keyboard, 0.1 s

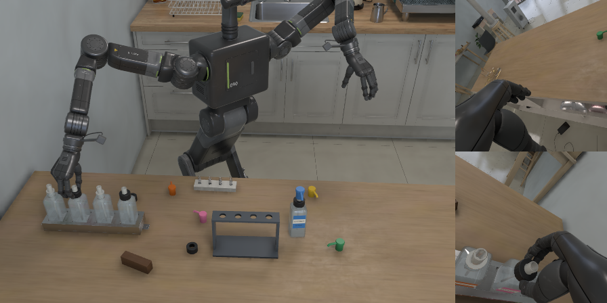R -531 989 1198, 0 100 1, -35 1 -94, 29, tips 14 25 124, 24 70 125, 6 68 125, -10 41 58, -21 41 52. L 457 826 1553, 0 100 0, -57 0 82, 96, tips 15 12 123, 21 -106 124, 4 -106 125, -13 -107 122, -28 -104 102. Base. Camera 2014, -1 57 82, 100 2 0

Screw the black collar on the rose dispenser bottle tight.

R> a1 e8 x15 thumb 1 0 -1 ring 0 1 -1
